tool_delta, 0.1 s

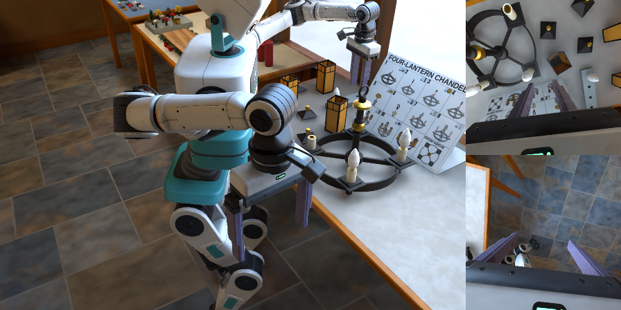R 40 557 518, 0 100 0, -85 0 -53, 128. L 417 701 1368, 1 100 0, -35 0 94, 48. Base. Camera 1701, -3 59 81, 100 5 0

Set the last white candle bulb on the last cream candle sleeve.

R500500500 L485556515499500451497 B500500500
